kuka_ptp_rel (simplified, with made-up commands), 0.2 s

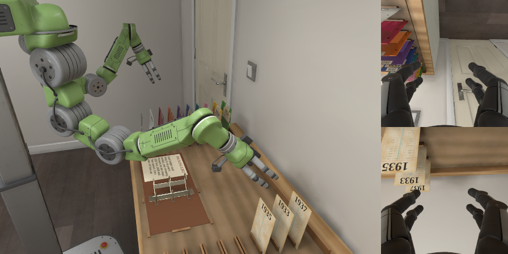R joints 54 -2 54 66 52 -93 -91, 510 -615 216, 68 -26 -69, 36 93 1, 94, tips 18 -55 147, 18 54 147, -18 55 147, -18 -55 147. L joints 8 10 50 81 118 165 -5, 590 218 288, 39 -15 -91, 35 94 0, 94, tips 18 55 147, 18 -55 147, -18 -55 147, -18 54 147. Torso joints 794. Base. Camera -48 -1060 719, 50 73 -46, 82 -57 -1

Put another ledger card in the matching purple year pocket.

R: PTP_REL {A1 4.41, A2 5.85, A3 -3.63, A4 -5.26, A5 2.40, A6 1.17, A7 -5.36}
R: GRIP(94.2)
L: GRIP(94.1)
